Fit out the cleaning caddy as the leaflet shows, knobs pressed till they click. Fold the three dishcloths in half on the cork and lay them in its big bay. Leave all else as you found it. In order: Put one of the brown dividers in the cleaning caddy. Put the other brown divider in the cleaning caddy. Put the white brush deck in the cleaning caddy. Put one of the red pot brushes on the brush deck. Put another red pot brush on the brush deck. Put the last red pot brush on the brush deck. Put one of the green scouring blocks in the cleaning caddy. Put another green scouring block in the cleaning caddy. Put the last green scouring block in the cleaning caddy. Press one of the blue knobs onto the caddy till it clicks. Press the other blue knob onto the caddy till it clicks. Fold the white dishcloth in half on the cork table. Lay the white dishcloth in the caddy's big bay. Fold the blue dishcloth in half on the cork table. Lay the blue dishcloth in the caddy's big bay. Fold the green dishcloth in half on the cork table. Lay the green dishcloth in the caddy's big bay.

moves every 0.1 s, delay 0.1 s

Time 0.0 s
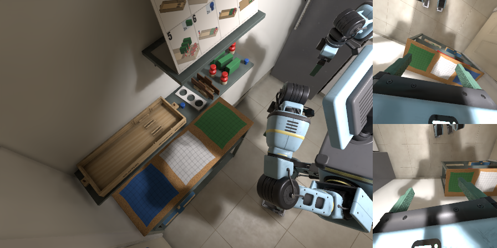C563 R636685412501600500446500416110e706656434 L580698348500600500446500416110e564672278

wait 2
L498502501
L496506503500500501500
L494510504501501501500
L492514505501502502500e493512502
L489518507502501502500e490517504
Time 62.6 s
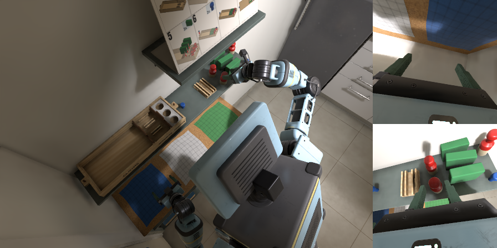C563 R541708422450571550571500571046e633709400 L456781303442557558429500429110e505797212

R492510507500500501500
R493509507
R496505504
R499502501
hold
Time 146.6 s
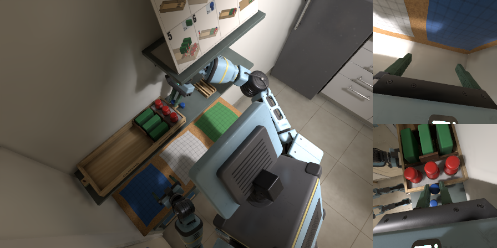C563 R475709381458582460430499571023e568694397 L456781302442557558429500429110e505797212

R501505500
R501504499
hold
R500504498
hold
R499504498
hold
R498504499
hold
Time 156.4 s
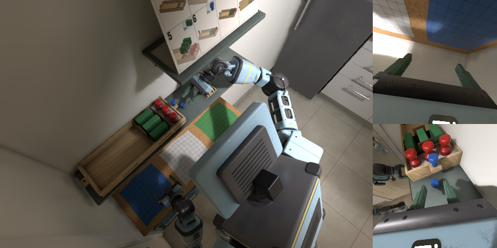C563 R489715389433558454443500582036e598710407 L456781303442557558429500429110e505797212

R491511494
R491511493
R492511493e496500500
R493510494
R495506497
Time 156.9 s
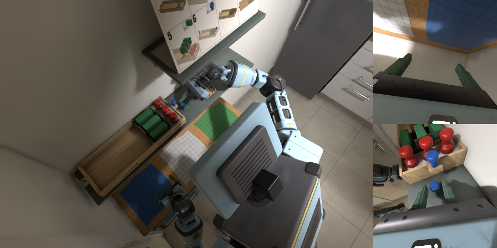C563 R485721386433558453443500582036e595711407 L456781303442557558429500429110e505797212

R498503499
hold
hold
R500500500500500500464
R500500500
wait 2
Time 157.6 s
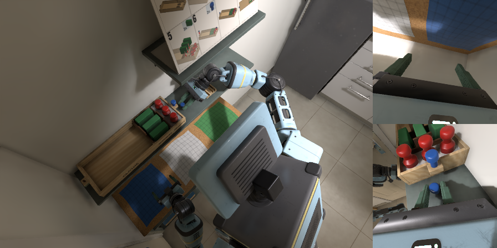C563 R484722385433558453443500582023e595712407 L456781303442557558429500429110e505797212

hold
hold
R501489500
R501478501
R502473501500500501500
R501473500
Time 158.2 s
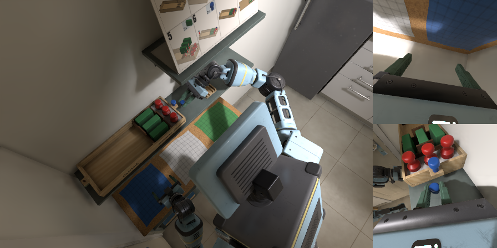C563 R485714386433557453443500582023e594709407 L456781303442557558429500429110e505797212

R497472496
R493472491
R491472488
R490473486
R482483480500502500500e483484494
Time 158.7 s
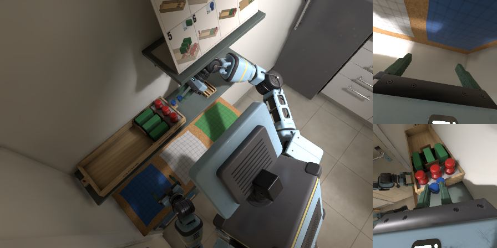C563 R481699381433557453443500582023e587703405 L456781303442557558429500429110e505797212

R473494473500503500500
R468500469500504500500
R468501468500505500500
R469500468500505501500
R469500468500504501500
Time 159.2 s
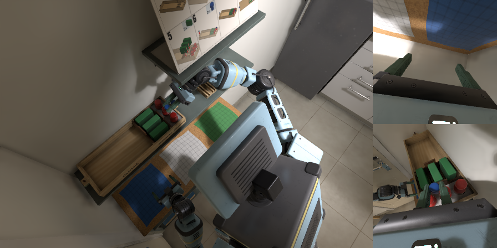C563 R465698365429557458449500586023e574697400 L456781303442557558429500429110e505797212

R469500468500504500500
R469500469500504500500e473485483
R470501470500504500500
R471502470500505500500
R471503470500505501500
